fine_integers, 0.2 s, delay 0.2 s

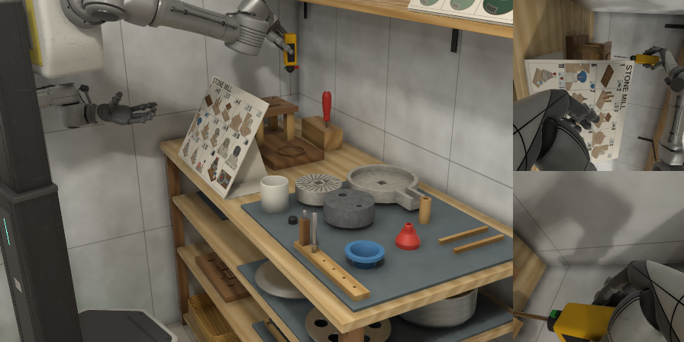R 844 -49 1124, 54 -41 -73, 58 81 -3, 36, tips 14 23 134, 25 74 135, 6 75 135, -11 74 131. L 295 63 1035, 20 -85 49, -84 11 53, 104, tips 9 10 133, 25 -112 135, 6 -113 135, -11 -113 131. Base. Camera -582 -1577 1520, 59 72 -37, 76 -65 -3
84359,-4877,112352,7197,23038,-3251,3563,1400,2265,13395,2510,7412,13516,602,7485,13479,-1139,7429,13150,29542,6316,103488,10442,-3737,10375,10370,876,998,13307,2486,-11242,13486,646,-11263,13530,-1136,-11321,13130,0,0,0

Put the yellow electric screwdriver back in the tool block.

89194,-10503,106469,5385,23383,-2532,2107,1996,6846,11497,2216,4913,12612,598,6231,13104,-1110,6838,13015,29519,6268,103482,10441,-3743,10375,10370,877,991,13309,2492,-11246,13485,646,-11257,13531,-1139,-11320,13130,0,0,4
